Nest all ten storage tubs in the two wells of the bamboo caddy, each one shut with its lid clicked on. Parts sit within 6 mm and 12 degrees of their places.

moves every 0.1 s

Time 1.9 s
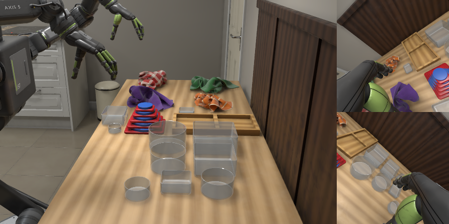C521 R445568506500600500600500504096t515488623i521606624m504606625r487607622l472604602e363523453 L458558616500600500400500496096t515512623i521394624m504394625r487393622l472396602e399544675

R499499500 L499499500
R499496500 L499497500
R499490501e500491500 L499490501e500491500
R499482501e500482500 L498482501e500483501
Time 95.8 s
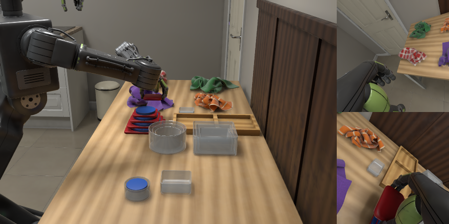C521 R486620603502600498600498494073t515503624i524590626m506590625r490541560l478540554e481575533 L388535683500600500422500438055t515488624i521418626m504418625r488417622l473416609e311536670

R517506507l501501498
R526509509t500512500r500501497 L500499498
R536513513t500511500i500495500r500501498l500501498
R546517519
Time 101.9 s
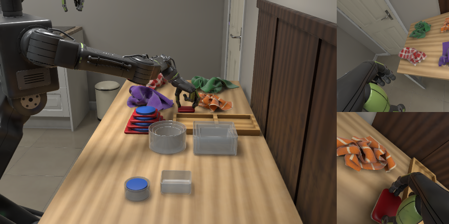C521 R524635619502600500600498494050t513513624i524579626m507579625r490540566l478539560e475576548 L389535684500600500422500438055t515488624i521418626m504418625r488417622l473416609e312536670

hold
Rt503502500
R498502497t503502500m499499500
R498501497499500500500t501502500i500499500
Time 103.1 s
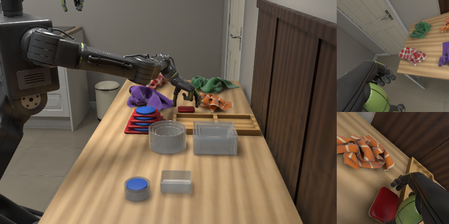C521 R522634618502600498600498494084t515497624i524597626m506597625r490540566l478539560e476575546 L388535684500600500422500438055t515488624i521418626m504418625r488417622l473416609e311537670

hold
hold
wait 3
R500501499
R500506499500499500500
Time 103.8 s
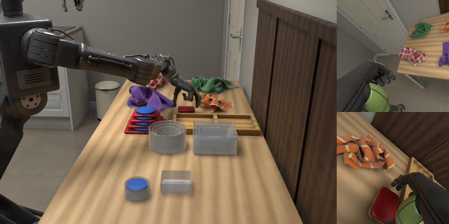C521 R523635618502600498600498494086t515496624i524597625m506597625r490540566l478539560e476575546 L388535683500600500422500438055t515488624i521418626m504418625r488417622l473416609e311536670

R500509499
R500509499
R500507499t500511500i500489500m500490500
R499504498t500504501i500498501m500498500
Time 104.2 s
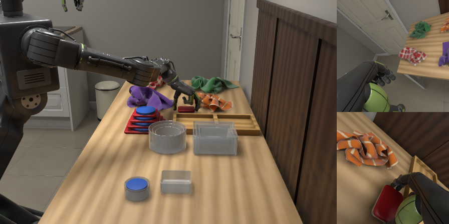C521 R523639618502600497600498495076t515501625i524592626m506592625r490540566l478539560e475577547 L388535683500600500422500438055t515488624i521418626m504418625r488417622l473416609e311537670

R499501498t500503500i500497500m500498500
Rt500501500i500499500m500499500
Rt501506500i499495500m500496500r500500499l501500499
R500499499t501511500i499494500m500494499r500500497l501500497
Rt500512500m500494499
Ri500494500r500500497
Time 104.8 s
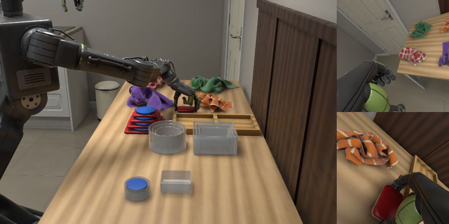C521 R523639618502600497600498495072t515503625i523590626m506591625r490540564l479539557e475578547 L388535683500600500422500438055t515488624i521418626m504418625r488417622l473416609e311537670

Rt500512500i500494500m500494500r500500497l501501497
hold
Rr500500497
Rt500511500r500500497l500500498
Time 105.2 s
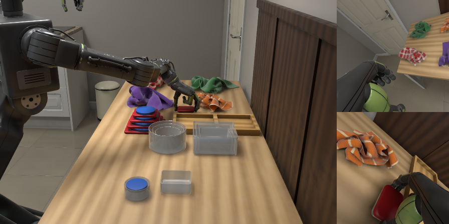C521 R523639618502600497600498495072t515504624i524590625m506591625r490540561l479540555e475578547 L388535683500600500422500438055t515488624i521418626m504418625r488417622l473416609e311537670

hold
Rr500501497l500500498
R500498498
hold
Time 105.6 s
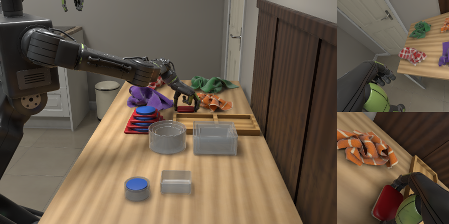C521 R523639618502600497600498495072t515503624i524590625m506590625r490541558l479540552e475578547 L388535683500600500422500438055t515488624i521418626m504418625r488417622l473416609e311537670

Rr499501499l500501499
hold
hold
R499497498r500501499l500501499
R499495498
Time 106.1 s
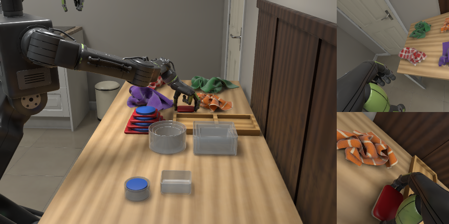C521 R522638618502600497600498495072t515503624i524590625m506590625r490542556l478541551e475577547 L388535683500600500422500438055t515488624i521418626m504418625r488417622l473416609e311537670

R500492499
R500489499
R500482498
R500473495e508486496
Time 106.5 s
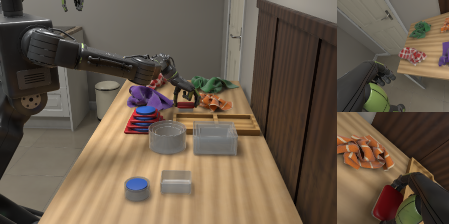C521 R522634618502600497600498495072t515503624i524590625m506590625r490542556l478542551e476576546 L388535684500600500422500438055t515488624i521418626m504418625r488417622l473416609e311537670

R499462486
R498455473
R497462457500500500500
R496475443
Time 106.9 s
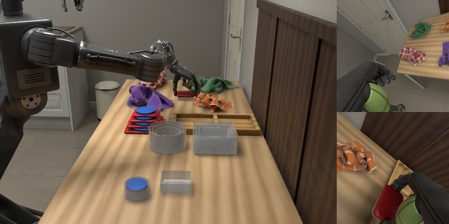C521 R521616604502600498600498495072t515503624i524590625m506590625r490542556l478542551e483569533 L388535684500600500422500438055t515488624i521418626m504418625r488417622l473416609e311536670

R495489435500500500500e513494438
R495496434
R494499434
R494499434
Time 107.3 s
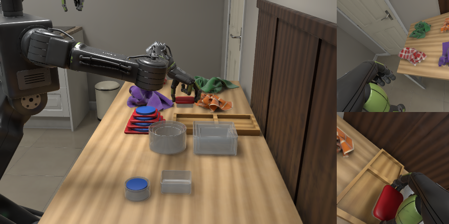C521 R518615576502600498600498495072t515503624i524590625m506590625r490542556l478542551e486567505 L388535683500600500422500438055t515488624i521418626m504418625r488417622l473416609e311537670

R494499434499500500500
R494499435
R494500435
R495500435
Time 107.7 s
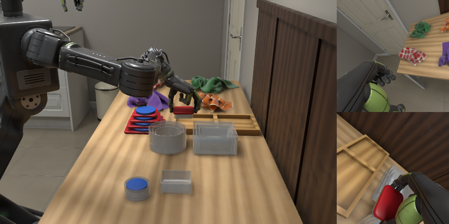C521 R515615547502600497600498495072t515503624i524590625m506590625r490542556l478542551e479563477 L388535683500600500422500438055t515488624i521418626m504418625r488417622l473416609e311537670

R494499435
R494499436
R494499436
R494499436
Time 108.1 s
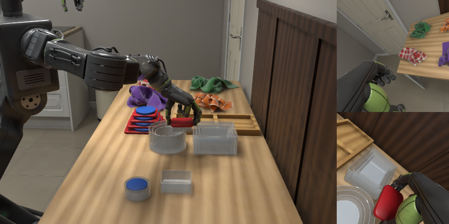C521 R513615522502600498600498495072t515503624i524590625m506590625r490542556l478542551e463551453 L388535683500600500422500438055t515488624i521418626m504418625r488417622l473416609e311537670

R494499436499500500500e451469463
R494499437
R494499436
R494502436
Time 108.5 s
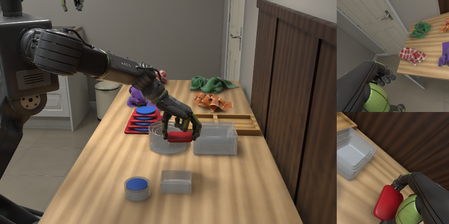C521 R509615494502600497600498495072t515503624i524590625m506590625r490542556l478542551e441538440 L388535683500600500422500438055t515488624i521418626m504418625r488417622l473416609e311537670

R495510441
R496519448500501501500
R498524466
R500525485
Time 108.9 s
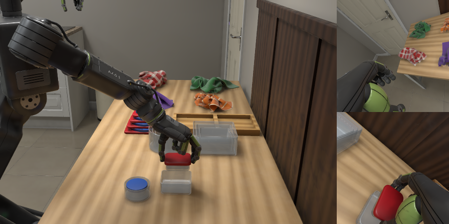C521 R507622472502600498600498494072t515503624i524590625m506590625r490542556l478542551e431532438 L388535683500600500422500438055t515488624i521418626m504418625r488417622l473416609e311537670

R500516496
hold
R500499501
hold
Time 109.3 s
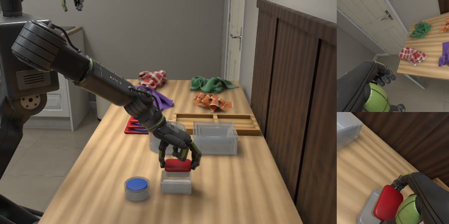C521 R507626471502600498600498494072t515503624i524590625m506590625r490542556l478542551e432534438 L388535683500600500422500438055t515488624i521418626m504418625r488417622l473416609e311537670

hold
hold
R500499501
R500500502
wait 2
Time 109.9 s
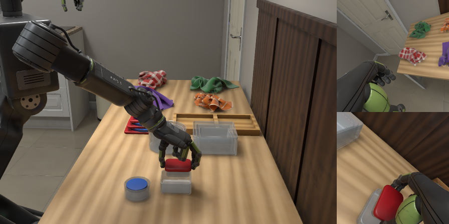C521 R507627471502600498600498494072t515503624i524590625m506590625r490542556l478542551e432534438 L388535683500600500422500438055t515488624i521418626m504418625r488417622l473416609e311537670

hold
R497500501
R495500502
R496501502e497503498
R497503501e498504498
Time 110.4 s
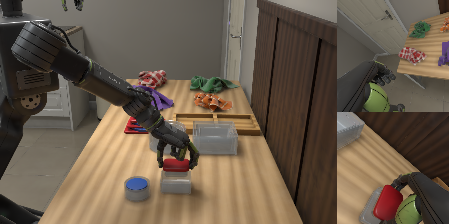C521 R506627472502600497600498494072t515503624i524590625m506590625r490542556l478542551e431535437 L388535683500600500422500438055t515488624i521418626m504418625r488417622l473416609e311536670

R498507501e501505499
R499511500
R501513500
R501513500
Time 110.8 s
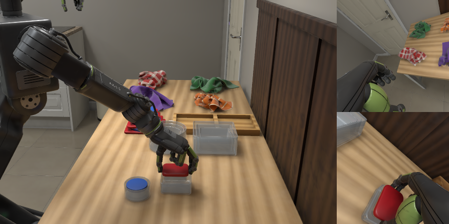C521 R505632472502600497600498494072t515503624i524590625m506590625r490542556l478542551e433537437 L388535683500600500422500438055t515488624i521418626m504418625r488417622l473416609e311536670

R500508501
hold
hold
hold
hold
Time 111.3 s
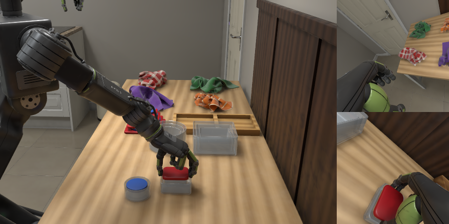C521 R505634472502600497600498494072t514503624i524590625m506590625r490542556l478542551e434539437 L388535683500600500422500438055t515488624i521418626m504418625r488417622l473416609e311536670

R500499501500501500500
R500499502500502499500t501509501i500496501m500495500
Rt500503500i500499500m500498500
Rt500499500i500501500m500501500
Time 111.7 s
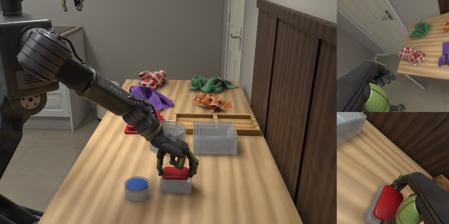C521 R505634472502600497600498492073t514503624i524590626m506591625r490542556l478542551e434539437 L388535683500600500422500438055t515488624i521418626m504418625r488417622l473416609e311536670

Rt500497500i500503500m500503500
Rt500495500i500505500m500505500
Rt501492500i500507500m500507500r500500503l500499504
Rm500505500r500499504l500499503
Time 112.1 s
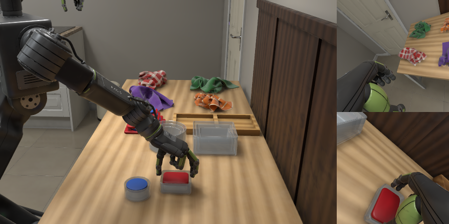C521 R505634472502600497600498492086t515496624i524597626m506597625r490542557l478541553e434539437 L388535683500600500422500438055t515488624i521418626m504418625r488417622l473416609e311536670

Rt501497500r500498507l501498506
Rt500501500r500499504l500499503
Rr500500504l500500503
Rt500501500r500500502l500500502
R500498500r500500502
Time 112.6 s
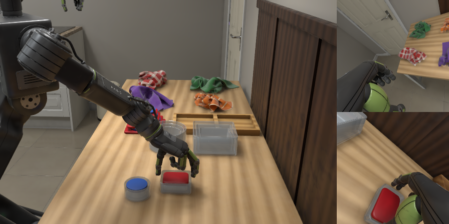C521 R505634472502600497600497492088t515495624i524599625m506598625r490541563l478540557e434539437 L388535683500600500422500438055t515488624i521418626m504418625r488417622l473416609e311536670

R500497500r500500502
Rr500500502l501500501
hold
Rr500499501
Rl500499501
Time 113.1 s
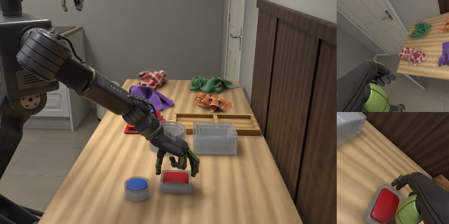C521 R505634472502600497600497492088t515496624i524599625m506598625r490540566l479540559e434539437 L388535683500600500422500438055t515488624i521418626m504418625r488417622l473416609e311536670

R500499500501500500500t500506500i500494500m500494500
R499499496505500500500t500512500i500488500m500488500
R498500492509499500500t500512500i500489500m500488500
R499500494507499500500t500511500i500489500m500488500
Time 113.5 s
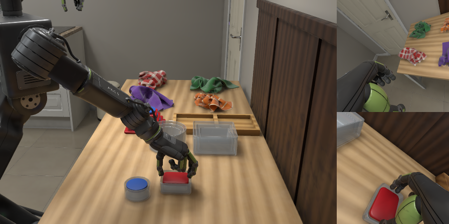C521 R505634471503600505600498492068t515505625i524588626m506588625r490540566l479539560e432538437 L388535683500600500422500438055t515488624i521418626m504418625r488417622l473416609e311536670

R500499498i500494500m500493500
Ri500498500m500498500r500500499l500501499
Rt500502500i500496500m500496500l500501500
Rt500503500i500495500
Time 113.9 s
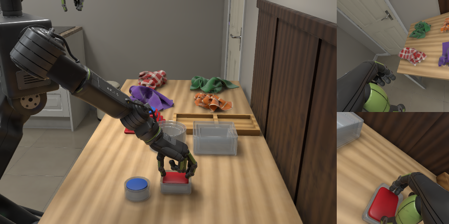C521 R505634470503600507600498493054t515512625i524582626m506581625r490540566l478539559e431538437 L388535683500600500422500438055t515488624i521418626m504418625r488417622l473416609e311536670

Rt500504500
Rt500502500i500499500
Rt500506499i500497499m500496499r500500499l501500499
Rt500501500i500498500m500499500r500500501l501499500
Ri500499500r500500501
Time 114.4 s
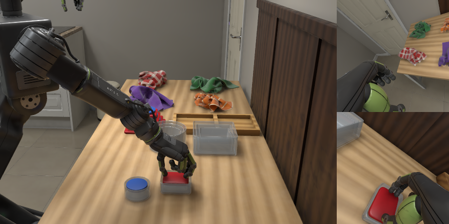C521 R505634470503600507600498493046t515516624i524577625m506577625r490540566l479539560e431538437 L388535683500600500422500438055t515488624i521418626m504418625r488417622l473416609e311536670

Ri500501500
Ri500501500
R500501500
R500503500
R500503501
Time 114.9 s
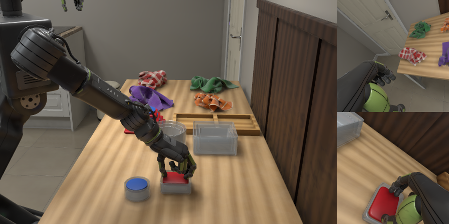C521 R505634470503600507600498493047t515516625i524578625m506577625r490540566l479539560e431538437 L388535683500600500422500438055t515488624i521418626m504418625r488417622l473416609e311536670

R499503501
R499502501
R500502502
R501502503
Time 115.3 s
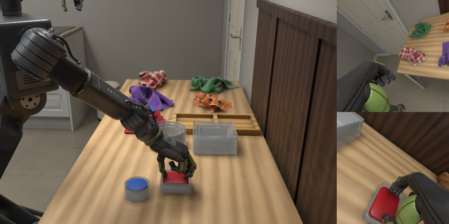C521 R505635471503600507600498493047t514516624i524578625m506577625r490540566l479539560e432538437 L388535683500600500422500438055t515488624i521418626m504418625r488417622l473416609e311536670

R500502503500501500500m501500500
R500501502m501501500
hold
R500500501t503500500
R500499501
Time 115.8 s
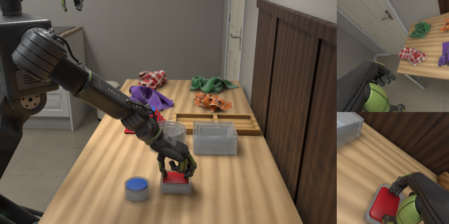C521 R505635471502600507600498492047t514516624i524578625m507578625r490540566l479539560e432539437 L388535683500600500422500438055t515488624i521418626m504418625r488417622l473416609e311536670

R500497500
R500496500
R500496500t499500500
hold
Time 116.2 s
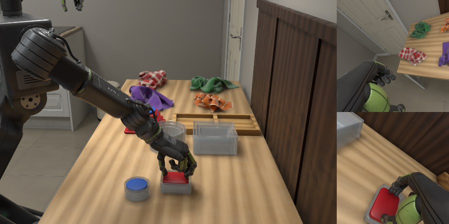C521 R505634471503600507600498492047t516516624i524578625m507578625r490540566l479539560e432538437 L388535683500600500422500438055t515488624i521418626m504418625r488417622l473416609e311536670

hold
hold
R499500499501499500500
R498500497501499499500
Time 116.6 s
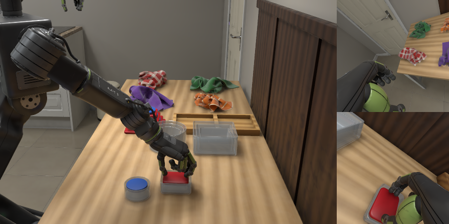C521 R505634471503600507600498493047t515516624i524578625m507578625r490540566l479539560e431538437 L388535683500600500422500438055t515488624i521418626m504418625r488417622l473416609e311536670

R498501497
R499502500
R500503500
R501503501
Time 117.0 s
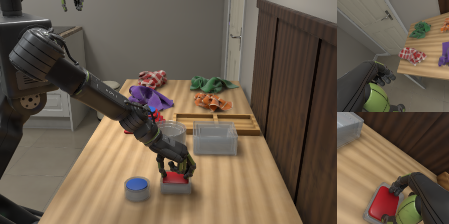C521 R505635471504600508600497493048t515515624i524578625m507578625r490540566l479539560e431539436 L388535683500600500422500438055t515488624i521418626m504418625r488417622l473416609e311536670

hold
R500502502
R501502503t501501500
R501501504
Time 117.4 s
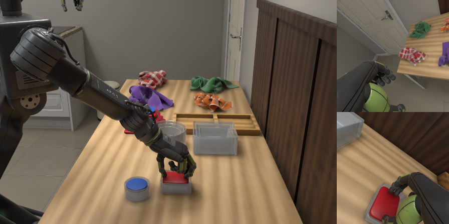C521 R505635471503600507600497493048t513515624i524578625m507578625r490540566l479539560e431539436 L388535683500600500422500438055t515488624i521418626m504418625r488417622l473416609e311536670

hold
R501500502
R501499501500501500500t503501500
R500498501
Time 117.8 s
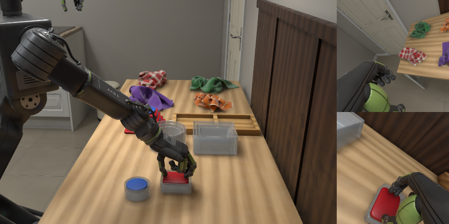C521 R505635472503600507600498492047t515516624i524578625m507578625r490540566l479539560e432539437 L388535683500600500422500438055t515488624i521418626m504418625r488417622l473416609e311536670

R500496501
R500495500t499500500
R499496500
hold
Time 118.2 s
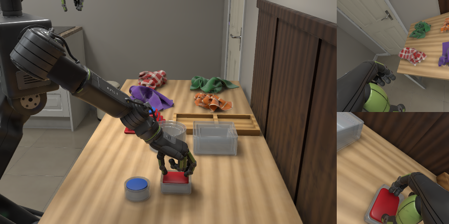C521 R505633472503600507600497492047t515516624i524578625m507578625r490540566l479539560e431538436 L388535683500600500422500438055t515488624i521418626m504418625r488417622l473416609e311536670

hold
hold
R501503502495500500500
R501506503490500500500
R500506503493500500500
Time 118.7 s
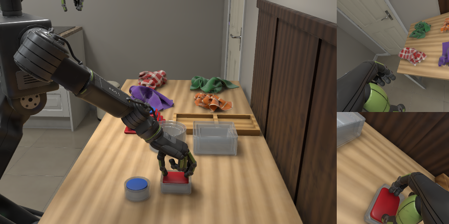C521 R505635472503600500600497492047t515516624i524578625m507578625r490540566l479539560e433539437 L388535683500600500422500438055t515488624i521418626m504418625r488417622l473416609e311536670

R500505502
R500505503
R500505504t502500501
R500505506500500500500
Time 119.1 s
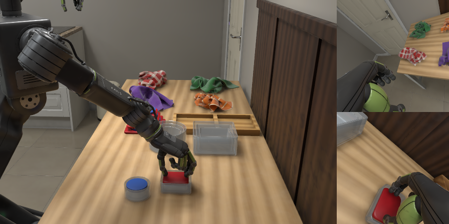C521 R505635473503600498600497492047t511516624i524578625m507578625r490540566l479539560e435540437 L388535683500600500422500438055t515488624i521418626m504418625r488417622l473416609e311536670

R501504507t505500501
R500504506t508499501
R500503504t510499501
R500501503t511499501
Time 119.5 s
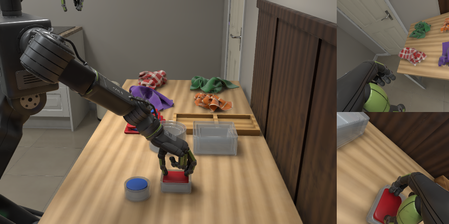C521 R506635475502600497600498492047t511516624i524578625m507578625r490540566l479539560e436540438 L388535683500600500422500438055t515488624i521418626m504418625r488417622l473416609e311536670

R500500502t510499501
R500498501t507500501
R500497501
R500497500t499501500
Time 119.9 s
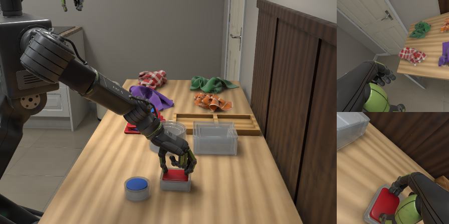C521 R506634475502600498600497492048t520515625i524578625m507578625r490540566l479539560e435540438 L388535683500600500422500438055t515488624i521418626m504418625r488417622l473416609e311536670

Rt496500499
Rt495500499
hold
Rt498500500
